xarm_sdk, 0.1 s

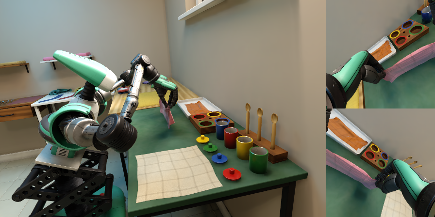R 548 -184 926, -1 1 -100, 100 -4 -1, 0, tips 15 32 124, 23 45 124, 5 45 124, -13 47 121, -28 49 109. L 557 13 926, 2 0 -100, -100 5 -2, 0, tips 16 -35 124, 17 -49 125, 4 -45 125, -12 -47 121, -27 -49 109. Base. Camera 377 -1005 1189, 16 94 -31, 97 -20 -11
right.set_servo_cartesian([548.0, -184.3, 925.8, -179.3, -0.4, 87.6])
right.set_gripper_position(0)
right.move_thumb(15.4, 32.4, 123.7)
right.move_index(22.7, 45.3, 124.0)
right.move_middle(5.0, 45.2, 124.2)
right.move_ring(-12.8, 46.9, 121.3)
right.move_little(-28.0, 48.6, 109.2)
left.set_servo_cartesian([557.0, 13.3, 926.1, -179.1, 0.0, -92.6])
left.set_gripper_position(0)
left.move_thumb(15.8, -35.2, 123.9)
left.move_index(17.1, -48.8, 124.8)
left.move_middle(4.4, -45.5, 125.2)
left.move_ring(-12.1, -47.0, 121.2)
left.move_little(-27.4, -49.1, 109.4)
base.move(0.0, 0.0, 0.0)

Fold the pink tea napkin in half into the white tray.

right.set_servo_cartesian([558.3, -157.1, 928.4, -179.4, -0.4, 87.7])
right.move_thumb(17.2, 50.0, 117.8)
right.move_index(19.4, 37.9, 119.9)
right.move_middle(5.0, 41.7, 122.1)
right.move_ring(-12.8, 46.8, 121.3)
right.move_little(-27.9, 49.4, 109.1)
left.set_servo_cartesian([568.5, 41.2, 928.3, -179.1, 0.2, -92.6])
left.move_thumb(16.7, -52.3, 117.9)
left.move_index(19.2, -36.3, 119.6)
left.move_middle(4.7, -41.0, 122.7)
left.move_ring(-12.1, -47.6, 121.2)
left.move_little(-27.5, -49.4, 108.9)
base.move(-0.1, 0.0, 0.0)
